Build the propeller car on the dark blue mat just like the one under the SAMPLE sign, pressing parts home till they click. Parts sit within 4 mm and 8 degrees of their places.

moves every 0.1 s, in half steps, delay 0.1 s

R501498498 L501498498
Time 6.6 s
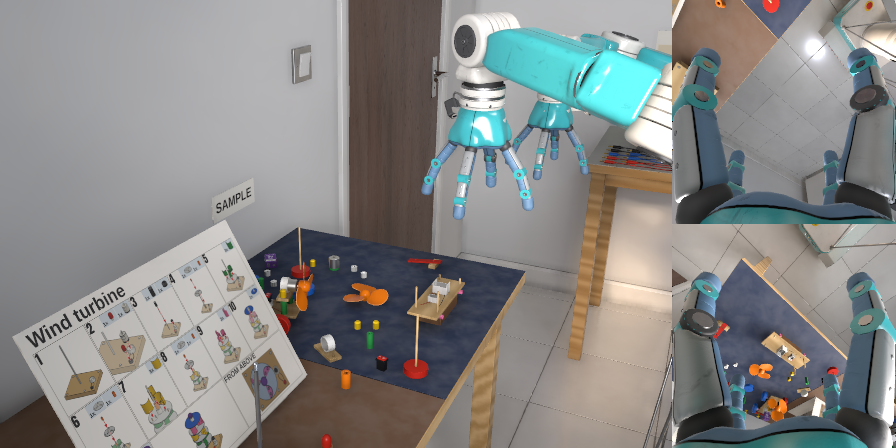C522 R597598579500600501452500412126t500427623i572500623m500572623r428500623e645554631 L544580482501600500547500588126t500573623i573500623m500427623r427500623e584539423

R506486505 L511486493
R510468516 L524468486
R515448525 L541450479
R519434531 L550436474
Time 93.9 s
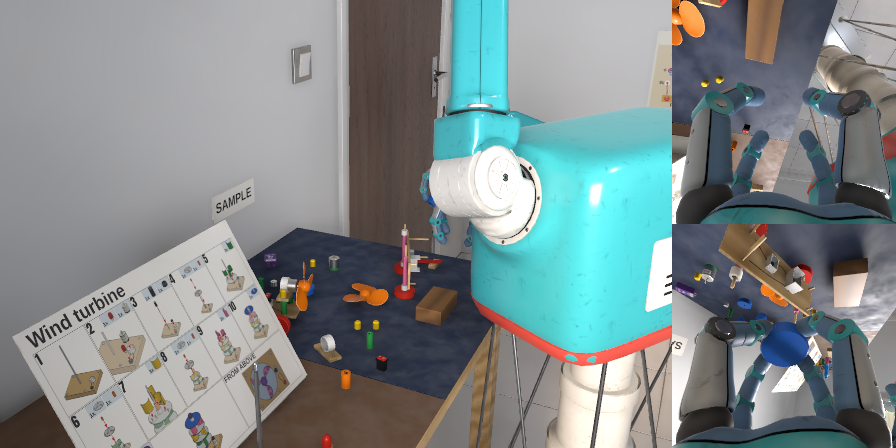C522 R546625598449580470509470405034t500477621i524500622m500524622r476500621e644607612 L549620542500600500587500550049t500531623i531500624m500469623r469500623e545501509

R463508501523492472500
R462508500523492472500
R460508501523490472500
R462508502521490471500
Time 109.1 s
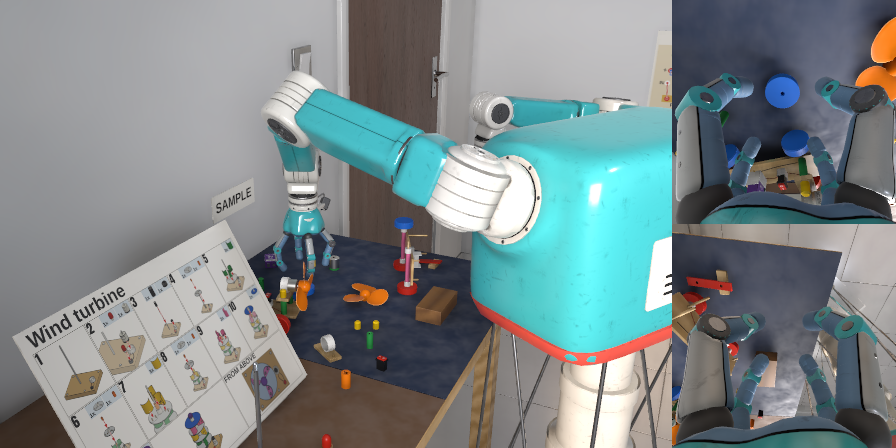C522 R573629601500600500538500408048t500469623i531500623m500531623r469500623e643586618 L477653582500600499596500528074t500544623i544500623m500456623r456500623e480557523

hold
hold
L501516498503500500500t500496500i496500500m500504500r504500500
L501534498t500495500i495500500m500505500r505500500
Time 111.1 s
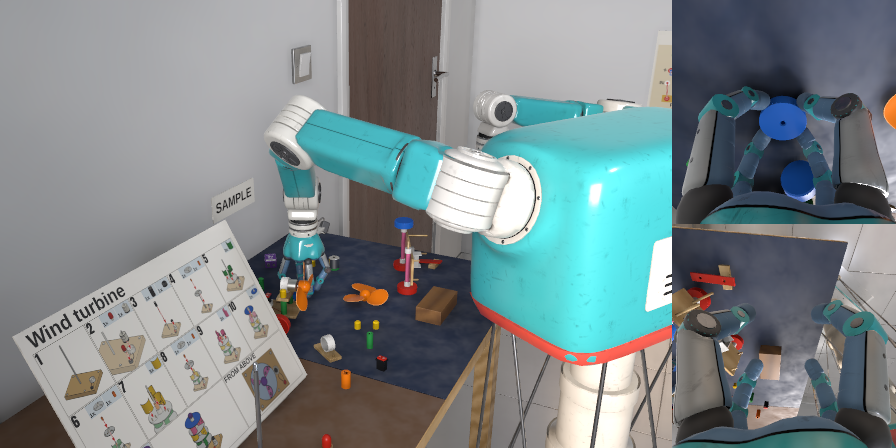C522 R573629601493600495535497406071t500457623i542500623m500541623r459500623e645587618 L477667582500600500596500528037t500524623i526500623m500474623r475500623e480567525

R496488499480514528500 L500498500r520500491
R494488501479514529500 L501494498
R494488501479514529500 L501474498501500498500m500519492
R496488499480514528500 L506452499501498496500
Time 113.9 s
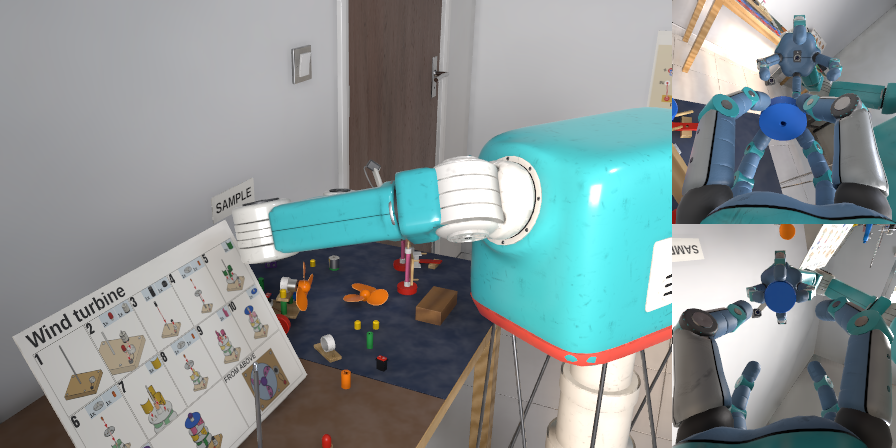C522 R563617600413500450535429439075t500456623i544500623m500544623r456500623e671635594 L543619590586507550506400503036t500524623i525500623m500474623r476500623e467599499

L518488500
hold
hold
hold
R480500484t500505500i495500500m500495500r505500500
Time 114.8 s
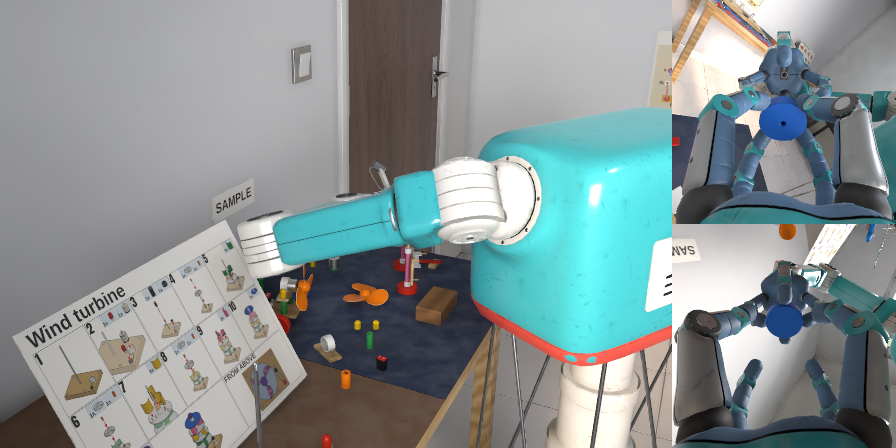C522 R556618596413499451535429439067t500460623i540500623m500540623r460500623e666636593 L546618590587500550500400500036t500524623i525500623m500474623r476500623e469604499

R467498478t500505500i495500500m500495500r505500500
R482496488t500505500i495500500m500495500r505500500
Rt500505500i495500500m500495500r505500500
R501498498t500505500i495500500m500495500r505500500
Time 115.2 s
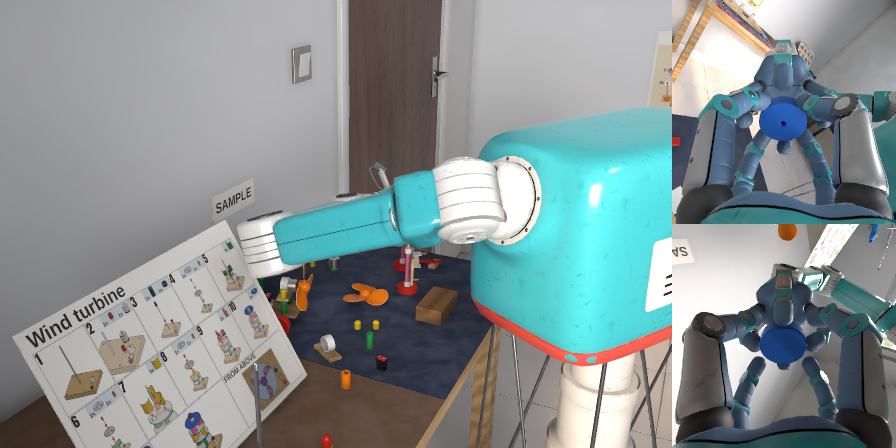C522 R548618591413499451535429439056t500466623i535500623m500535623r465500623e660637593 L546618590587500550500400500036t500524623i525500623m500474623r476500623e469604499

Rt500505500i495500500m500495500r505500500
Rt500505500i495500500m500495500r505500500
Rt500505500i495500500m500495500r505500500
Rt500505500i495500500m500495500r505500500
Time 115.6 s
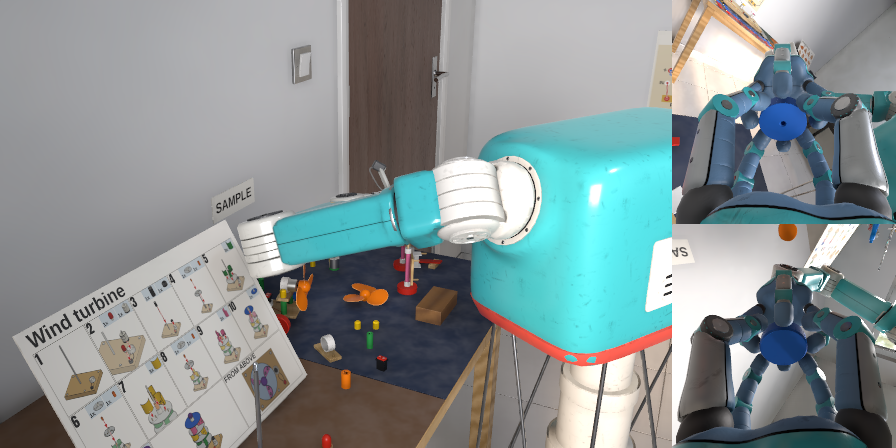C522 R548618591413499451535429439044t500472623i529500623m500529623r471500623e660637593 L546618590587500550500400500036t500524623i525500623m500474623r476500623e469604499

Rt500500499i495500500m500495500r505500500
Rt500499500i497500500m500499500r500500499 Lt500490496i485500494m501515495r515500494
Rt500519491i475500487m500474487r526500487 Lt500497499i495500499m500505499r505500499
Rt500535478i456500466m500456466r544500466 Lt500501500i501500500m500499500r499500500
Rt500537474i454500459m500454459r547500460 L501498498t500502500i502500500m500498500r498500500
Rt500533479i458500467m500458467r543500467 Lt500503500i503500500m500497500r497500500
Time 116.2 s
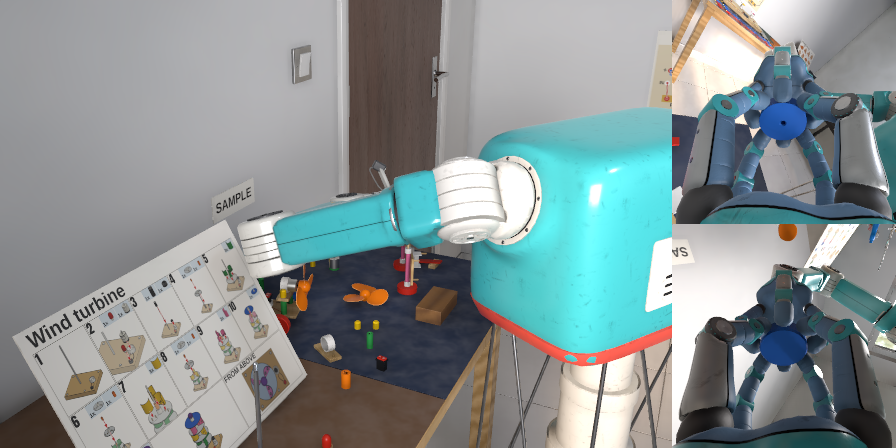C522 R548618591413499451535429439035t500476622i524500623m500524623r475500622e660637593 L546618590587500550500400500039t500525623i526500623m500473623r474500624e469604499

Rt500532479r542500468 Lt500504500i504500500m500496500r496500500
L495498496m500497500
L479498485t500503500m500499500
R503496500 L459496477497500503500r498500500
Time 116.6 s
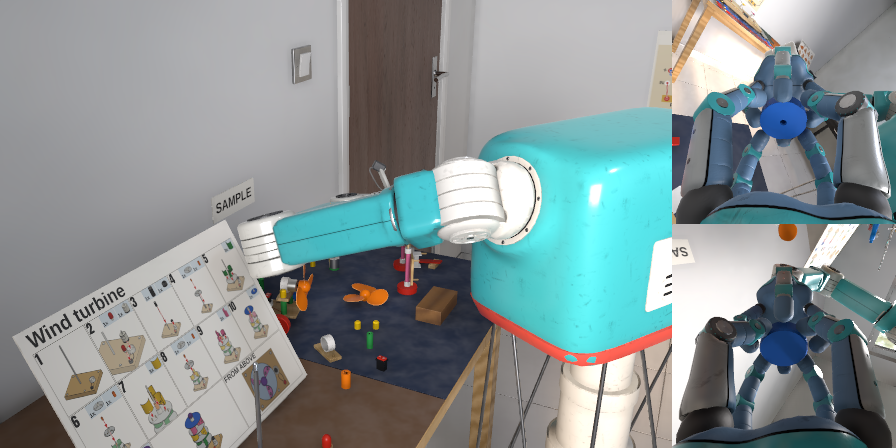C522 R549618591413499451535429439035t500476622i524500622m500524622r475500622e660637593 L546618590587500550500400500047t500529623i530500623m500469623r471500624e469604499

R516498505504500498500 L446496474493500512500
R528498513509500495500 L441496480487500523500m500499500
R522502508518498491500 L441496483484500529500
R504502495526496487500e508462535 L442494486482500532500
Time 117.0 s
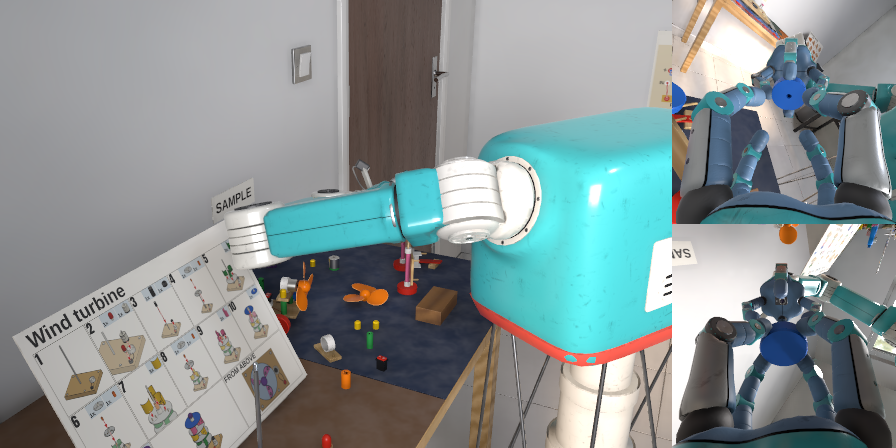C522 R552618593413502451534430437035t500476622i524500622m500524622r475500622e663636594 L535618585586511550509401506048t500531623i531500623m500469623r469500624e464596493

R490504487531494484500 L443496484482500532500
R486504486532494483500 L443496484482500532500
R484504485532494483500 L446496481481500533500e497418495
R484502485532494483500 L447494480481500533500e502420494
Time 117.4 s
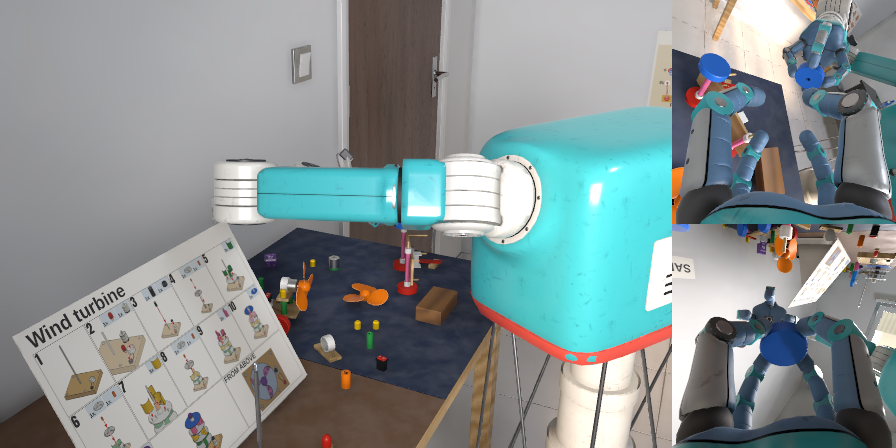C522 R551620592416522450529442424035t500476622i524500622m500524622r475500622e663627601 L523618582581537547532407519049t500531623i531500623m500468623r469500624e461578490

R486504483532494483500 L449496477482500532500e505430494
R486504483532494483500 L449498474482500532500e505444488
R484502485532492483500 L452496471482500532500e506448489
R484504485531490481500 L454498468481500533500e508452491
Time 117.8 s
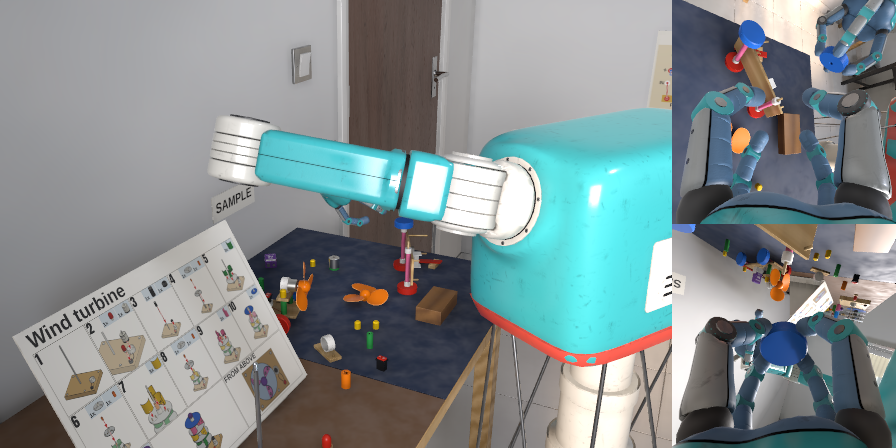C522 R547622589423544455527458413035t500476622i524500622m500524622r475500622e658618608 L511619577569561540553421531049t500531623i531500623m500468623r469500624e462563488

R486506483530488483500 L455496466481500533500e509454489
R486504483530488483500 L457496465482500532500e510456490
R484504482529486480500 L460498460482500532500
R483504483528486479500 L462498458481500533500
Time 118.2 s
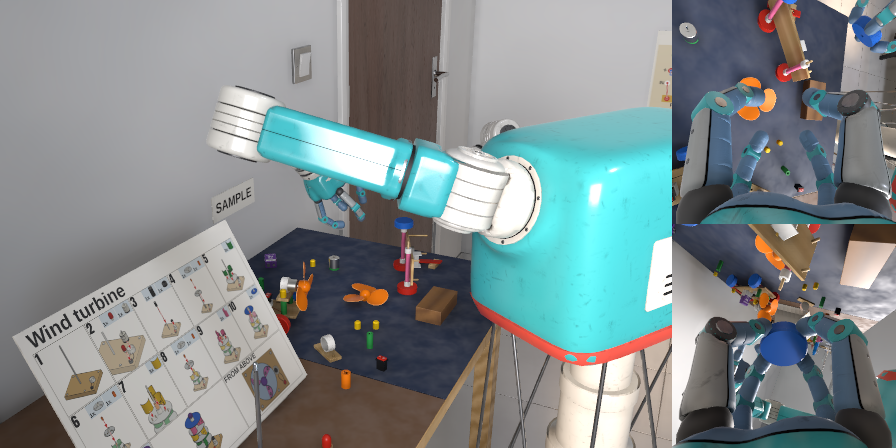C522 R544624586433564461530475408035t500476622i524500622m500524622r475500622e649609613 L500619570552580530569440541049t500531623i531500623m500468623r469500624e464553486

R484504485526486480500 L463498457481500533500
R484504485526484480500 L466496456482500532500
R486504483526484480500 L467496455482502532500
R484504482525482479500 L467498455482500532500
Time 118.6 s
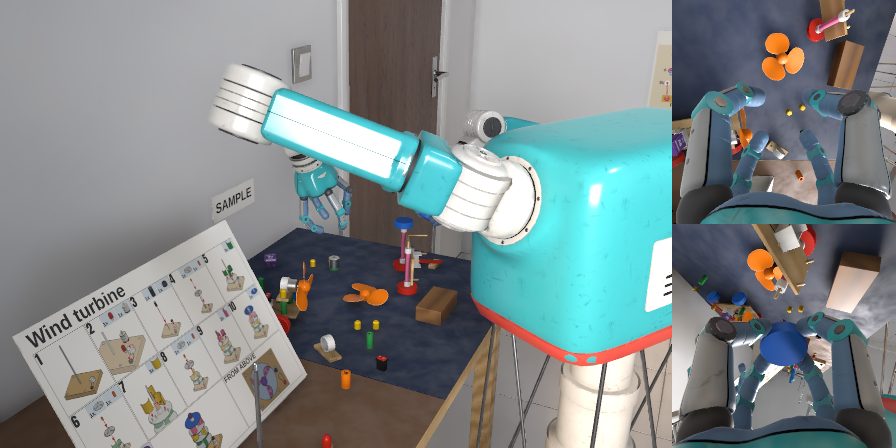C522 R541626583448580469537488408035t500476622i524500622m500524622r475500622e637599614 L492620561530594518581465547049t500531623i531500623m500468623r469500624e466546483

R483506483523482478500 L473500454482500532500
R484506485522482477500 L477500455483500530500
R486504483521480478500 L481498464487500523500e508480499
R484504482521480478500 L486498473489500517500
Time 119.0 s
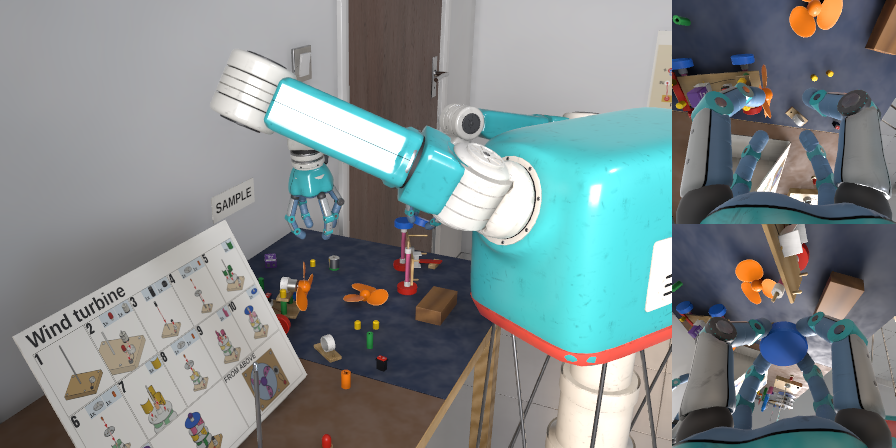C522 R537628580466592479548497412035t500476622i524500622m500524622r475500622e624591611 L484620551508600505586491550049t500531623i531500623m500468623r469500624e467541481

R483506483520480475500 L494498485
R483506483520480475500
R484506485518480478500
R487506484516482480500 L501496498
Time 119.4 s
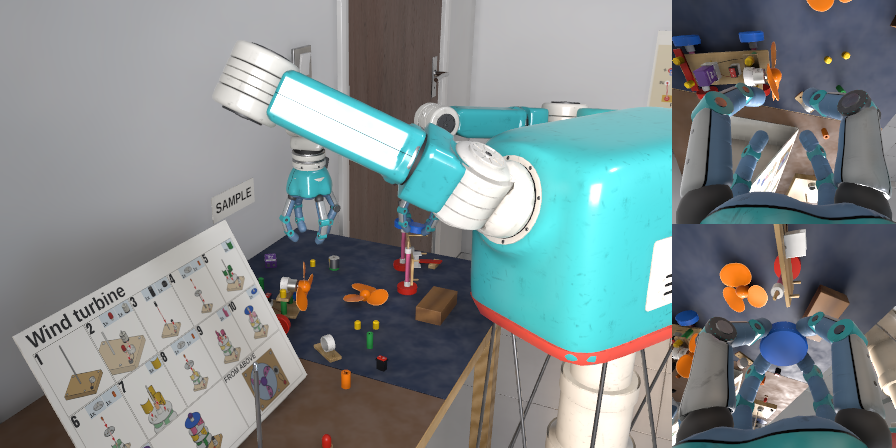C522 R534630577486598489561500420035t500476622i524500622m500524622r475500622e610584604 L482620547500600500587500550049t500531623i531500623m500468623r469500624e468539481

R489504488514486483500
R492502491510490488500
R497500495508494494500
hold
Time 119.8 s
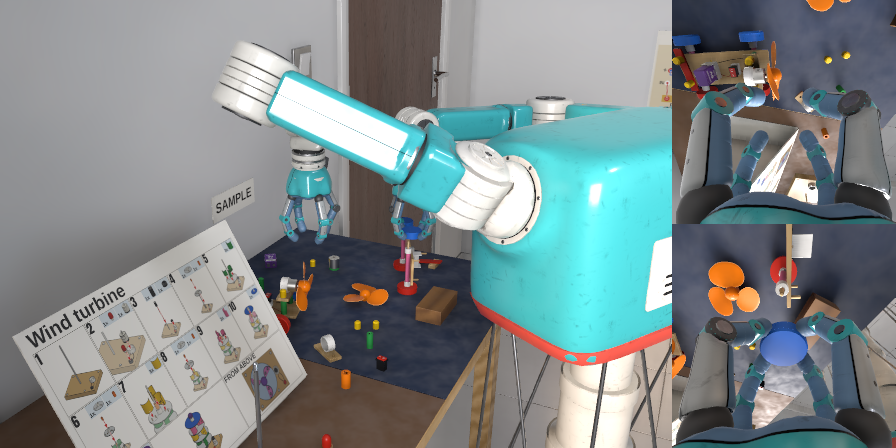C522 R532631575500600498569499428035t500476622i524500622m500524622r475500622e601580596 L482620547500600500587500550049t500531623i531500623m500468623r469500624e468539481

R501496498500500500500
hold
R499498502
R500506516502500501500
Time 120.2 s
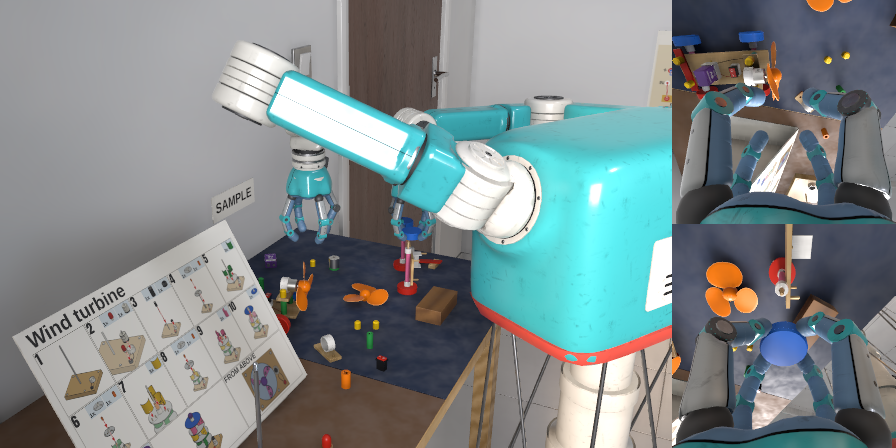C522 R532631575501600499570499428035t500476622i524500622m500524622r475500622e601580595 L482620547500600500587500550049t500531623i531500623m500468623r469500624e468539481

R499514530
R500518538502500501500 L501498498
R501518534
R501518521502500501500
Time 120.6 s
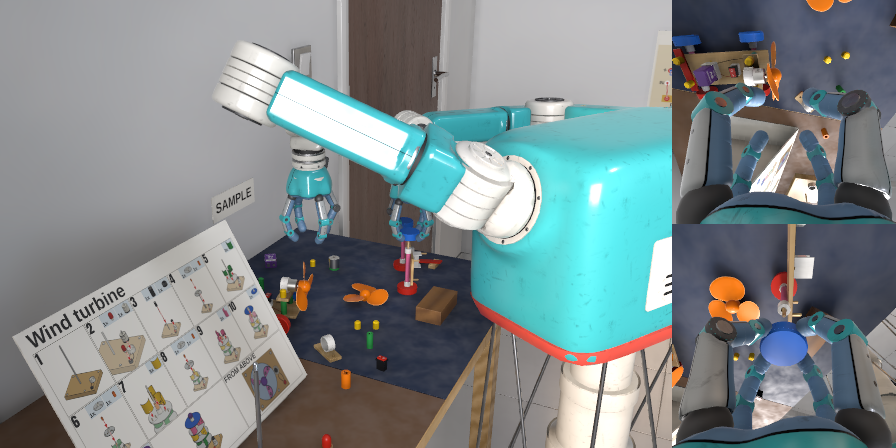C522 R531634580500600500570500428035t500476622i524500622m500524622r475500622e602581596 L482620547500600500587500550049t500531623i531500623m500468623r469500624e468539481

R501516508
R500516500
R501516498
R501510498
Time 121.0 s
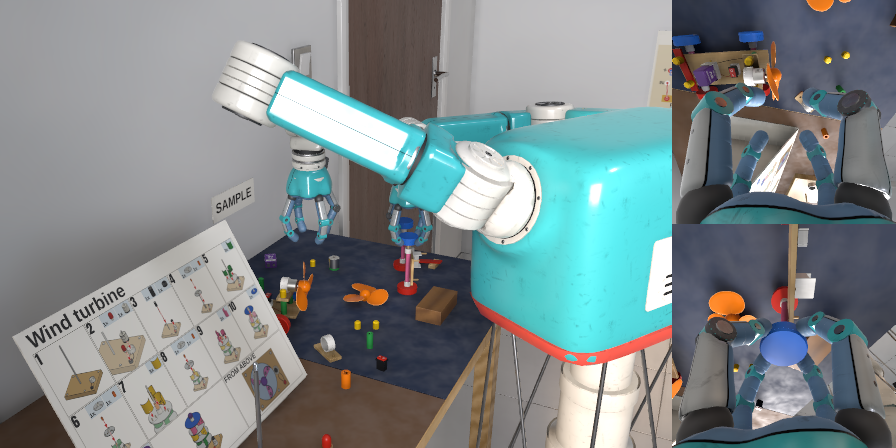C522 R531639584500600501570501428035t500476622i524500622m500524622r475500622e602583596 L482620547500600500587500550049t500531623i531500623m500468623r469500624e468539481

hold
hold
hold
R501508498
R501518498
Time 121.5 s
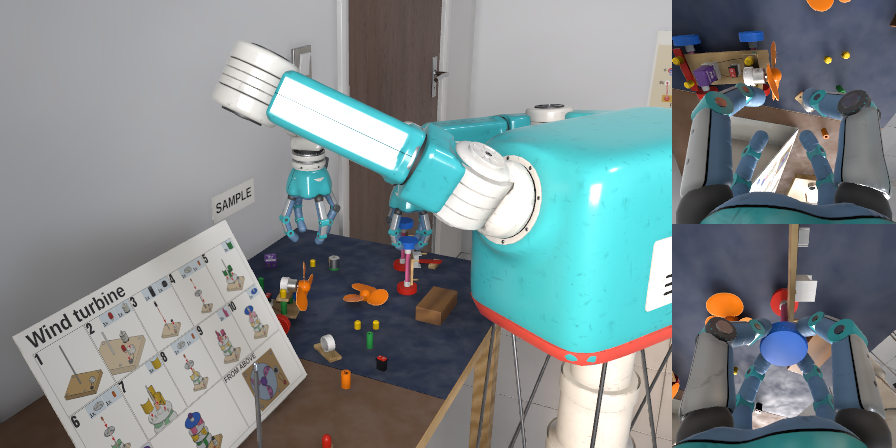C522 R531640584500600501570501428035t500476622i524500622m500524622r475500622e602584596 L482620547500600500587500550049t500531623i531500623m500468623r469500624e468539481

R500524497
R498532499t500535475i455499460m499455461r545499461
R501534498t500538470i453500454m500453454r547500455
R503530500t500540466i452500448m500451448r549500448
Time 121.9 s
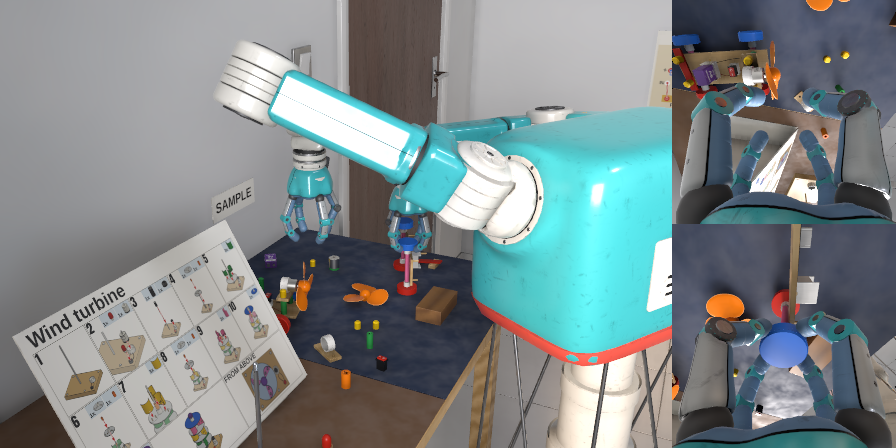C522 R531642583499600501570502428034t500476622i523500622m500524621r476500622e602585596 L483620547500600500587500550049t500531623i531500623m500468623r469500624e468539481

Rm500451449
Ri452500449r549500449
R501526498
R501516498
R501504498
R500492500
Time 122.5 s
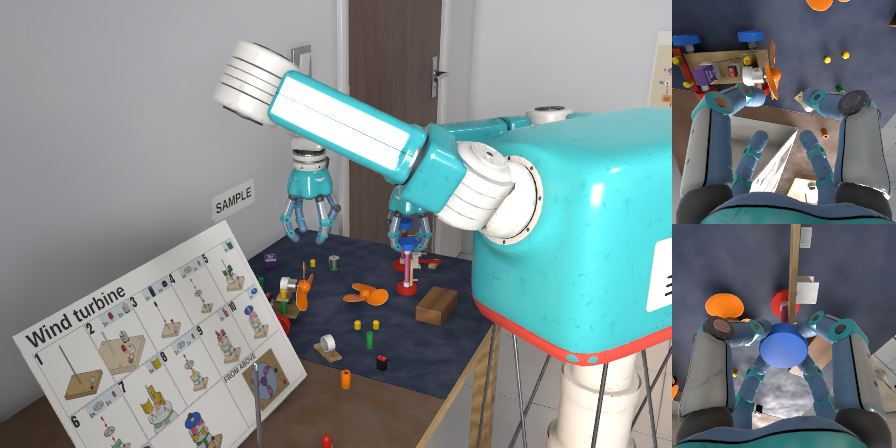C522 R531642583499600501570501428034t500476621i523500621m500524621r476500621e602585596 L483620547500600500587500550049t500531623i531500623m500468623r469500624e468539481

R498484499
R500482497
hold
hold
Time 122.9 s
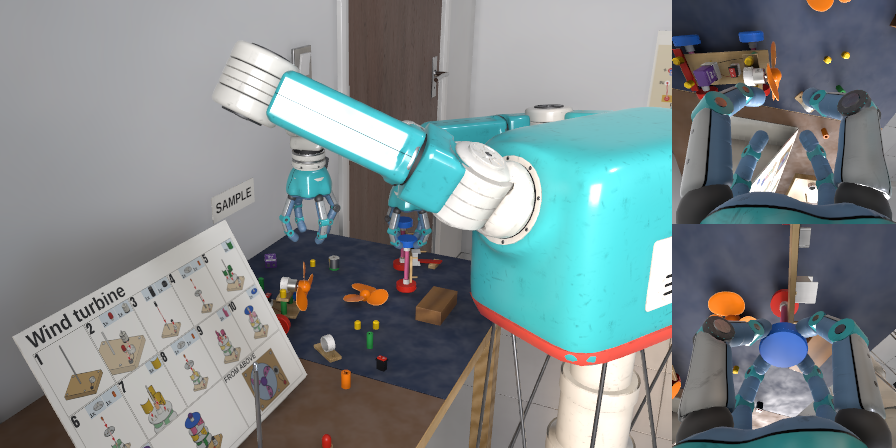C522 R531640583500600501570501428034t500476621i523500621m500524621r476500621e602584596 L482620547500600500587500550049t500531623i531500623m500468623r469500624e468539481

hold
R501502498
R501506498
R500508497
R500506497
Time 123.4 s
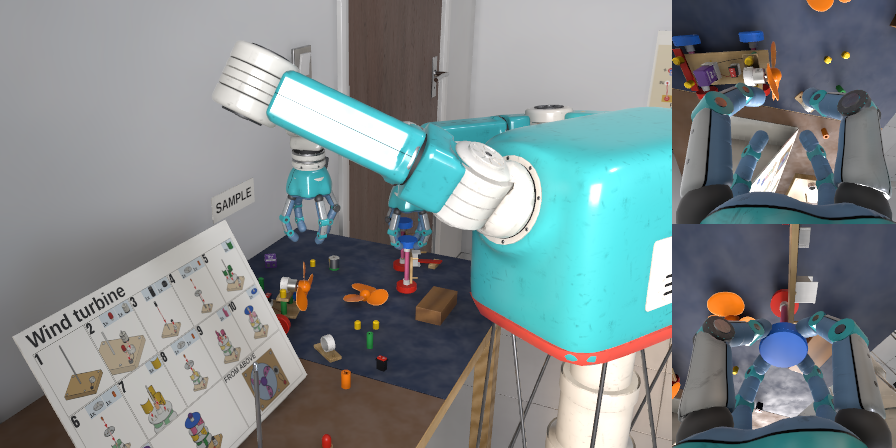C522 R531640583500600501570501428034t500476621i523500621m500524621r476500621e602585596 L482620547500600500587500550049t500531623i531500623m500468623r469500624e468539481

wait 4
R501500498
hold
hold
R501500498500502500500t500524487i467500480m500467480r533500480
Rt500501500i499500500m500499500r501500500
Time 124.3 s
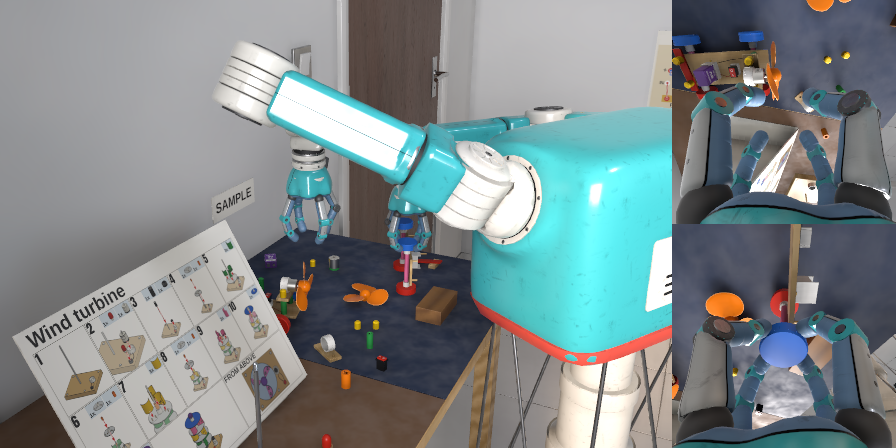C522 R531641583500600501570501428034t500476621i523500621m500524621r476500621e602585596 L482620547500600500587500550049t500531623i531500623m500468623r469500624e468539481

Rt500498500i501500500m500501500r499500500
Rt500497500i502500500m500501500r498500500
Rm500501500
R500496497
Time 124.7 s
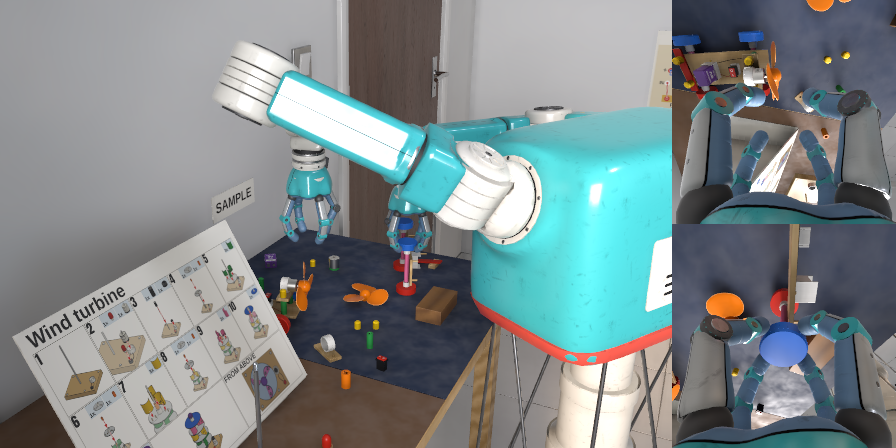C522 R531641583500600501569501428040t500473622i526500622m500526622r473500622e602585596 L482620547500600500587500550049t500531623i531500623m500468623r469500624e468539481

R500474497e500478503
R501452498e501468506
R504446501499508504500
R509456502498518506500i502500500m500502500r499500500
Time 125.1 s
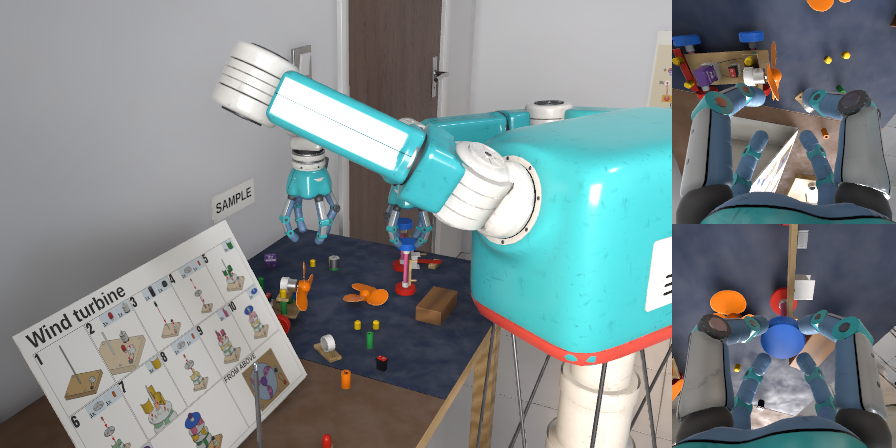C522 R531637583499600501569501428041t500472621i527500622m500527622r473500622e602582596 L482620547500600500587500550049t500531623i531500623m500468623r469500624e468539481

R512470505498528509500t500498501i503500501m500503501r497500501
R512484505495532512500i504500501m500503501
R512492505494534513500t500497502m500503501
R513494506495536512500t500498501r498500500
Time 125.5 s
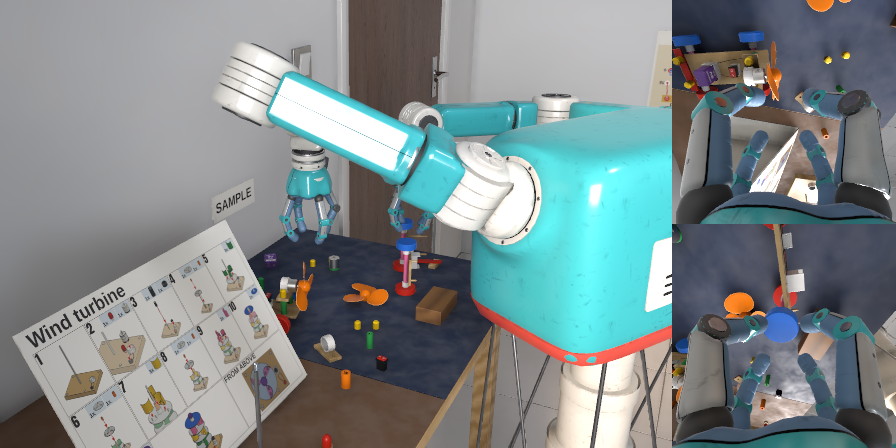C522 R533630584493600499555504416045t500471622i529500623m500529623r471500623e607580601 L482620547500600500587500550049t500531623i531500623m500468623r469500624e468539481

R513494503495538512500r499500500
R513494503495536512500i501500500
R512494505494536513500
R513496506494536513500
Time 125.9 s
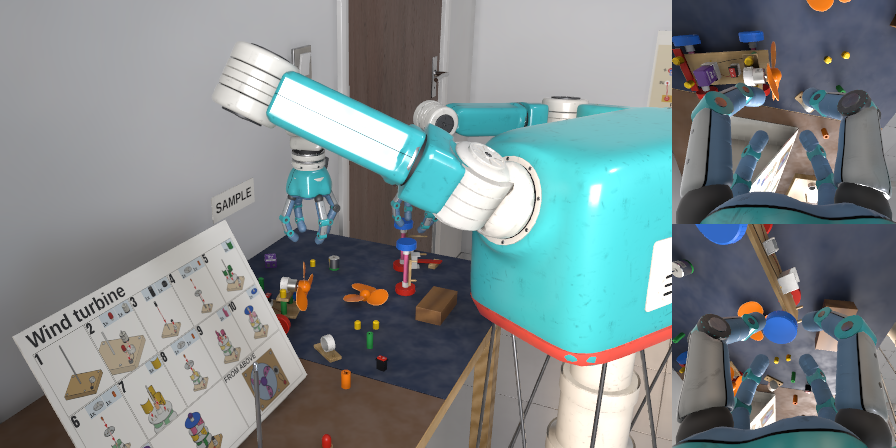C522 R535630585483599499530504405048t500469623i530500623m500531623r469500623e613582606 L482620547500600500587500550049t500531623i531500623m500468623r469500624e468539481

R515496504493536512500
R513498503493534512500
R512498505490534512500
R513498506489534514500
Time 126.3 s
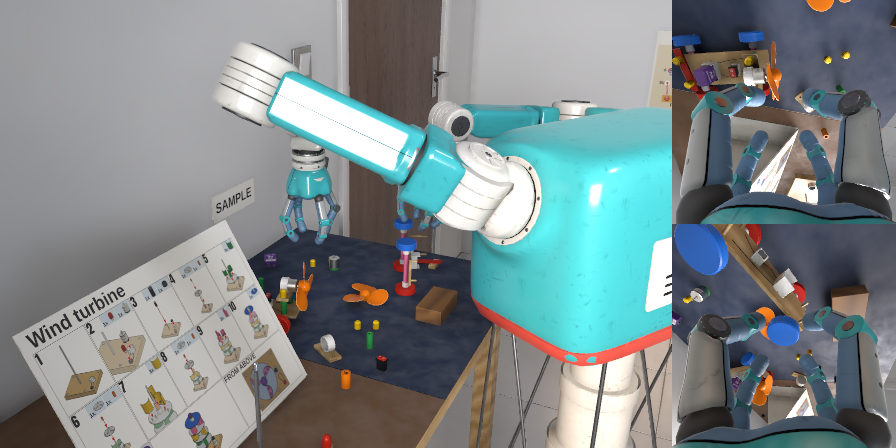C522 R537629586473596500503501400048t500469623i531500623m500531623r469500623e619585609 L482620547500600500587500550049t500531623i531500623m500468623r469500624e468539481

R515498504489534514500
R513498503487534513500
R513498503485534511500
R513496506485534511500
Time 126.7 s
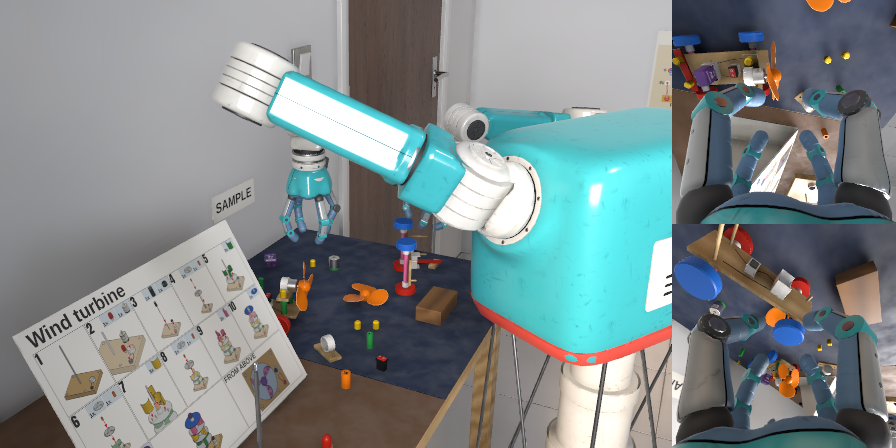C522 R540630587464593500478491403048t500469623i531500623m500531623r469500623e626590612 L482620547500600500587500550049t500531623i531500623m500468623r469500624e468539481

R513498506485534511500
R513500506484532513500
R512500502481530513500
R510500503478530511500
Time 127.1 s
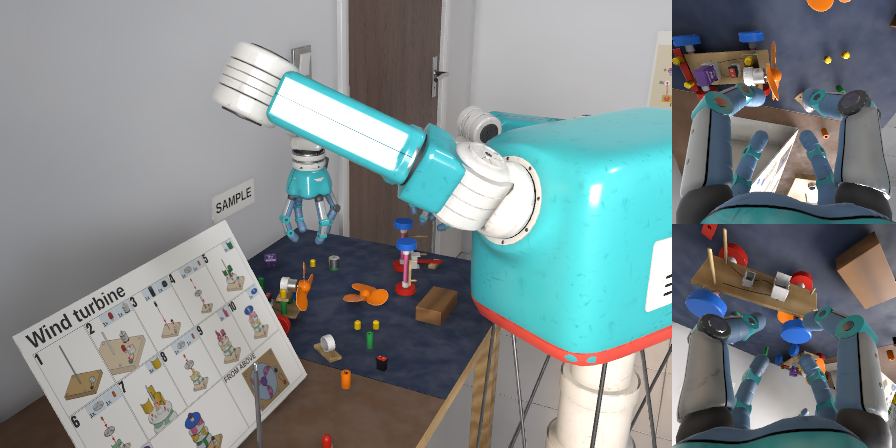C522 R542630589455589500456478413048t500469623i531500623m500531623r469500623e633595614 L482620547500600500587500550049t500531623i531500623m500468623r469500624e468539481

R509504505477528509500
R509506502475526508500
R507508501472524506500
R504510501469524506500
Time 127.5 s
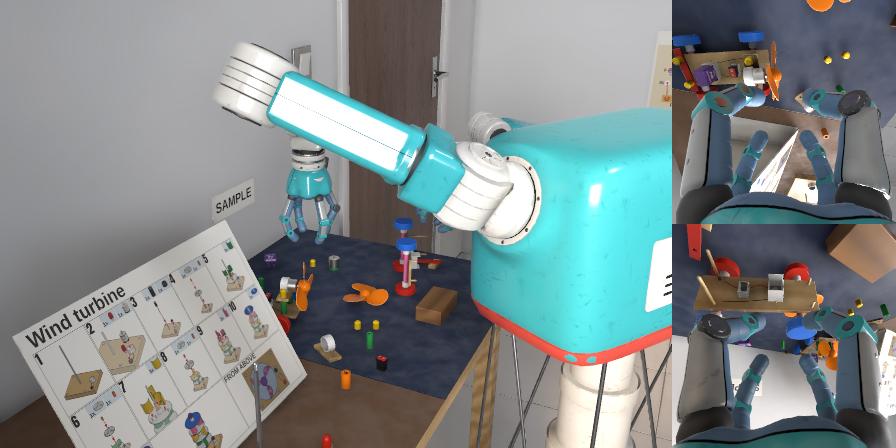C522 R544631590448585495441460430048t500469623i531500623m500531623r469500623e639601613 L482620547500600500587500550049t500531623i531500623m500468623r469500624e468539481

R503510503469522506500
R505510504469522506500
R504510501469522506500
R504512501468520507500
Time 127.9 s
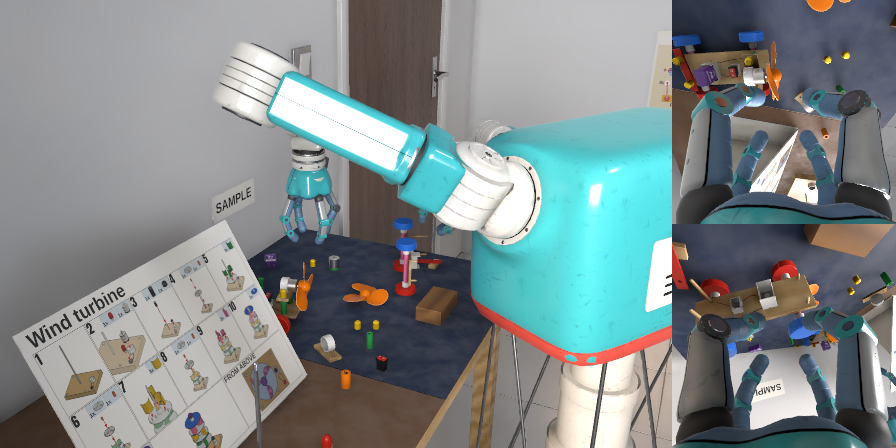C522 R545633590443581485433444452048t500469623i531500623m500531623r469500623e644608612 L482620547500600500587500550049t500531623i531500623m500468623r469500624e468539481

R504510501468520507500
R504512501468522505500
R504512501469522506500
R504512501469522506500
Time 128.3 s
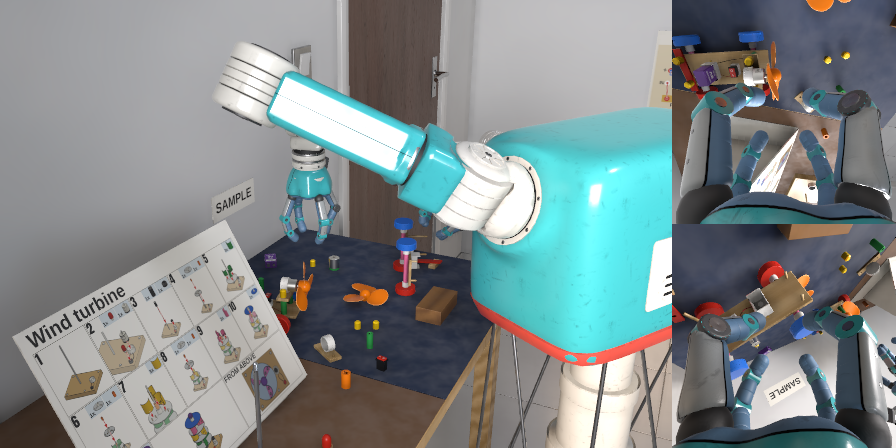C522 R545636590436573476430432478048t500469623i531500623m500531623r469500623e649616609 L482620547500600500587500550049t500531623i531500623m500468623r469500624e468539481

R506510499469520506500
R504510501469520506500
R504512501469522506500
R504512501469522506500
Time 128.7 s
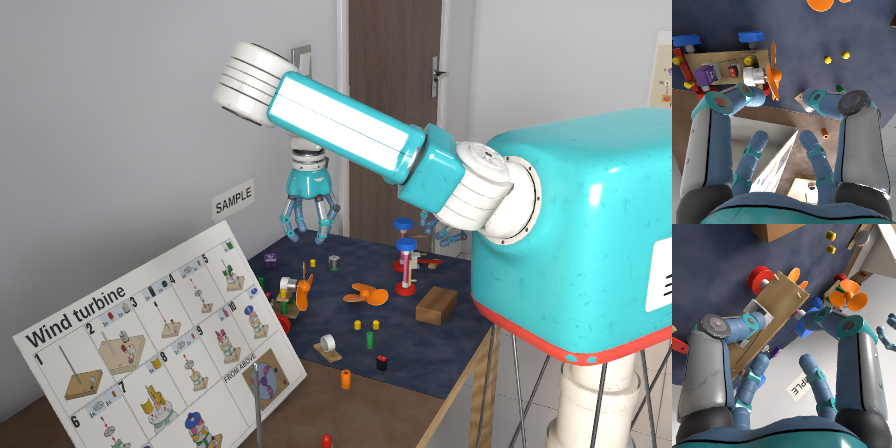C522 R546639591429564471432427505048t500469623i531500623m500531623r469500623e654623605 L482620547500600500587500550049t500531623i531500623m500468623r469500624e468539481

R506510499468522507500
R504510501468522507500
R504512501469522506500
R504512501469522506500
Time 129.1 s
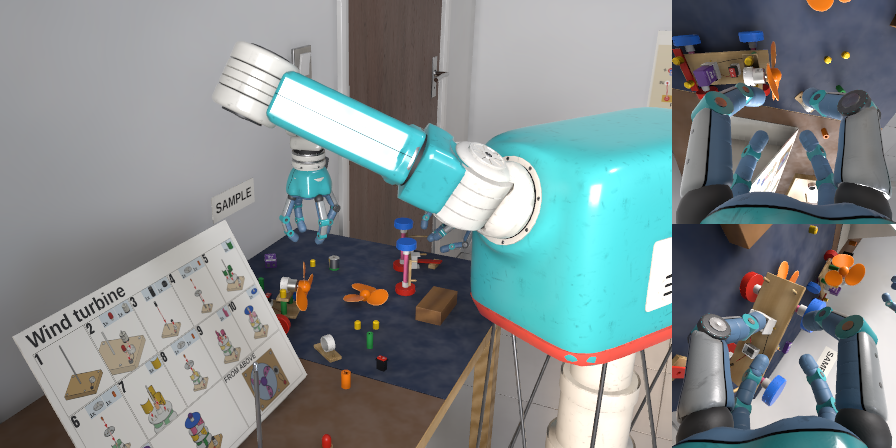C522 R547642591421553470439428534048t500469623i531500623m500531623r469500623e658631599 L482620547500600500587500550049t500531623i531500623m500468623r469500624e468539481

R506512499469520506500
R504512498469520506500
R504510501468522505500
R506510499468522505500
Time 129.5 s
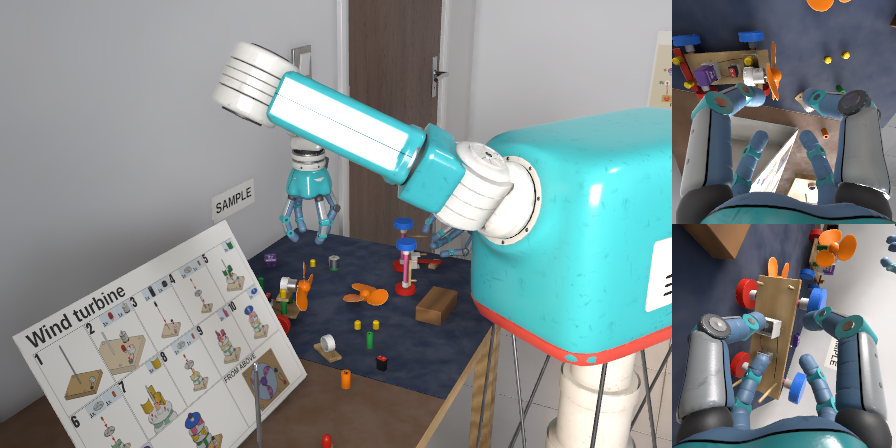C522 R547644591414543472449437558048t500469623i531500623m500531623r469500623e662637592 L482620547500600500587500550049t500531623i531500623m500468623r469500624e468539481

R504512498469522506500
R503512500468522507500
R504512501468522507500
R506510499469522506500
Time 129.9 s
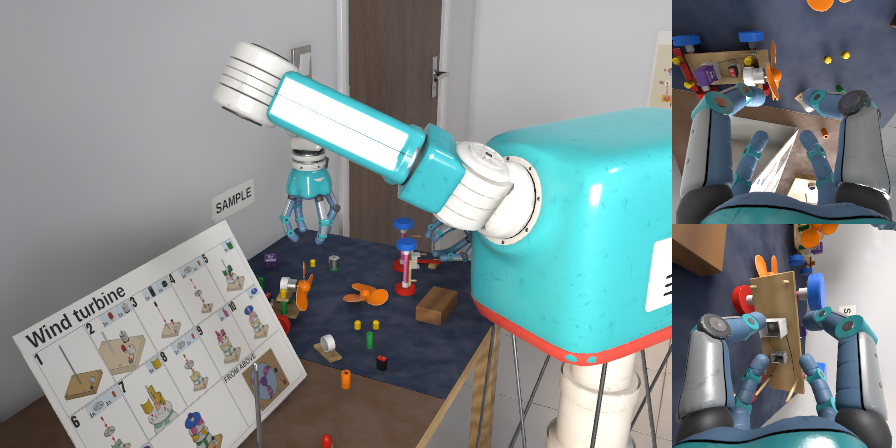C522 R548647591408533477463452580048t500469623i531500623m500531623r469500623e665644584 L482620547500600500587500550049t500531623i531500623m500468623r469500624e468539481

R506510499469520506500
R504512498469520506500
R503512500469522506500
R503510500469522506500
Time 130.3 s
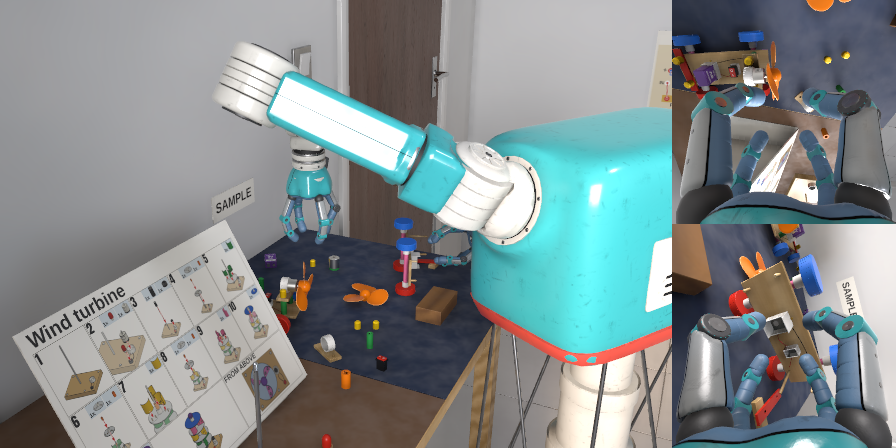C522 R549650592404524485479471593048t500469623i531500623m500531623r469500623e667649575 L482620547500600500587500550049t500531623i531500623m500468623r469500624e468539481

R504510498469520506500
R504510498472520506500
R503508500478516505500
R503504500485512503500
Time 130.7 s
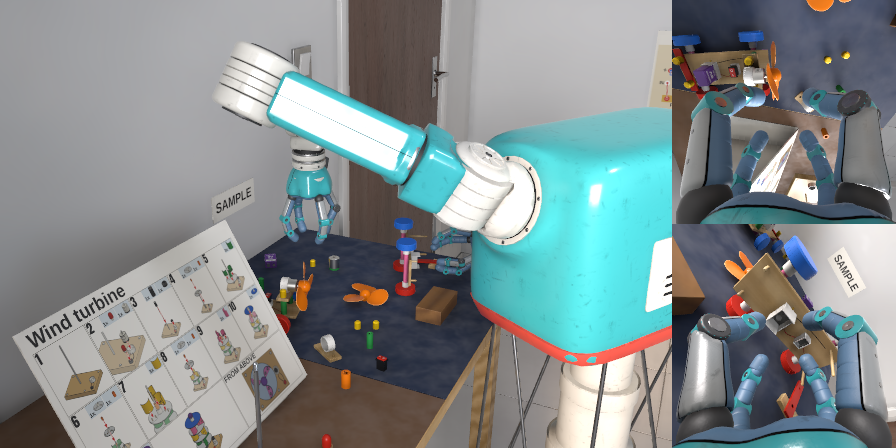C522 R549653592402518496495493600048t500469623i531500623m500531623r469500623e667653564 L482620547500600500587500550049t500531623i531500623m500468623r469500624e468539481

R503502500492506501500
hold
hold
R482500493500504500500
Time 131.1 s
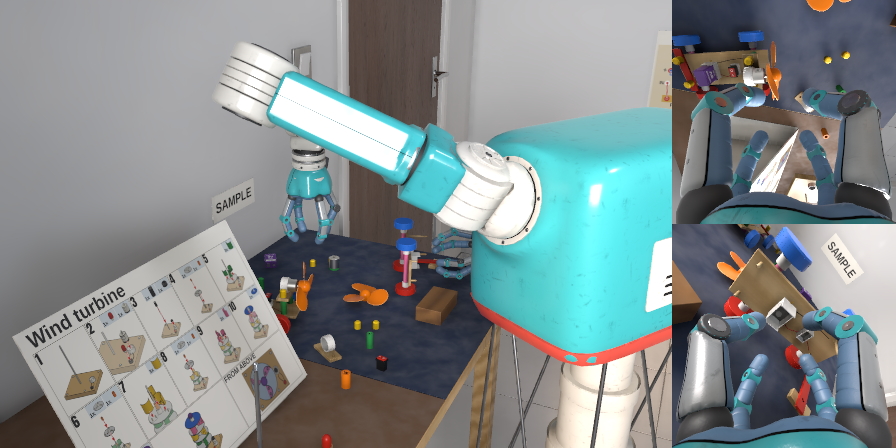C522 R550654592401516500500500600048t500469623i531500623m500531623r469500623e666654560 L482620547500600500587500550049t500531623i531500623m500468623r469500624e468539481

R465502489
R459504490500504500500
R461504494
R464504496
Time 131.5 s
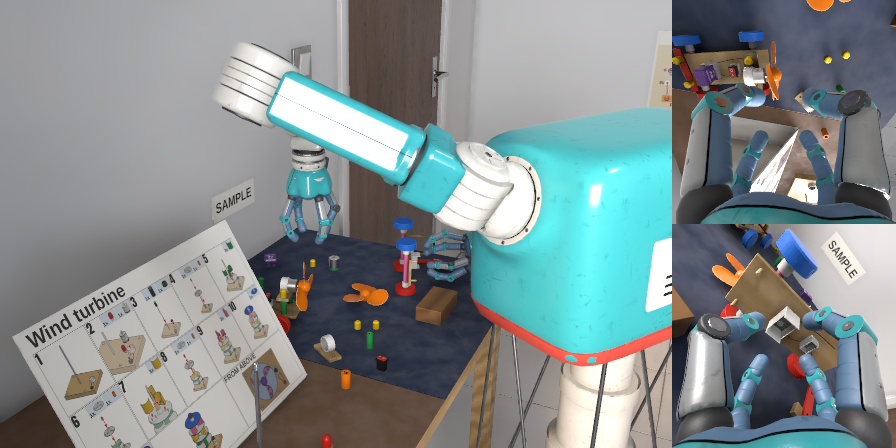C522 R544654591401516503503500600048t500469623i531500623m500531623r469500623e661655558 L482620547500600500587500550049t500531623i531500623m500468623r469500624e468539481

R470502499
R484500500
hold
hold
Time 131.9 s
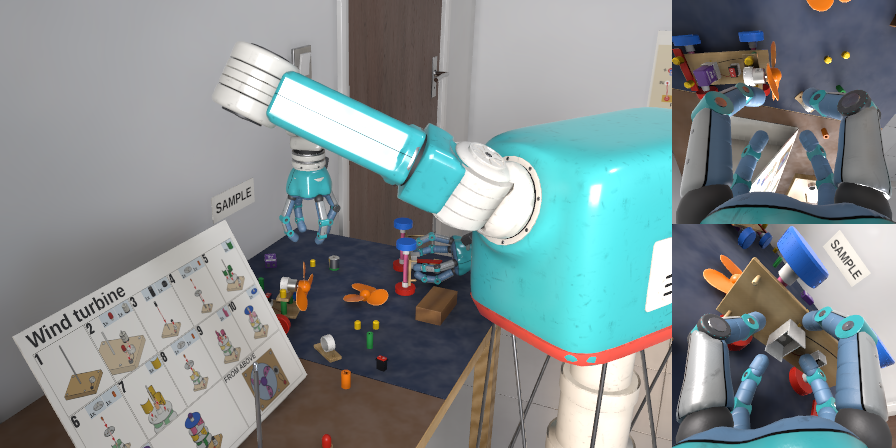C522 R537656591401516503503500600048t500469623i531500623m500531623r469500623e655655559 L482620547500600500587500550049t500531623i531500623m500468623r469500624e468539481

hold
hold
Re510494519
Re522484552
R500498500e527476571
